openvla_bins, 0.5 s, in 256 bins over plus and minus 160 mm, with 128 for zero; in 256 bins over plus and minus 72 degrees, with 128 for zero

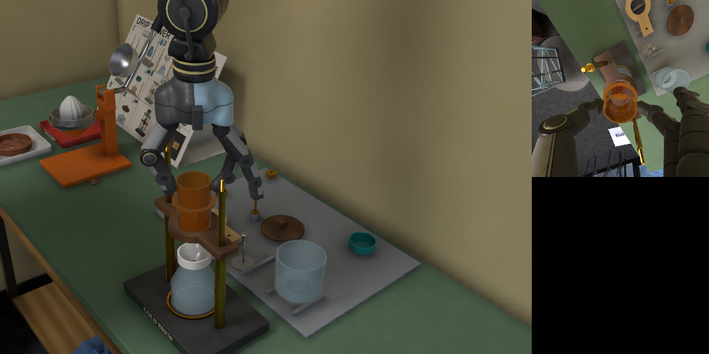R -112 6 946, -6 85 52, 98 -4 18, 50, tips 0 -38 175, 30 96 176, 0 35 178, -30 94 176. Base. Camera 771, 6 -86 -51

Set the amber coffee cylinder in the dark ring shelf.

127 137 134 128 128 128 60 128 128 128 128 128 128 128 128 128 128 128 128 128 128 128
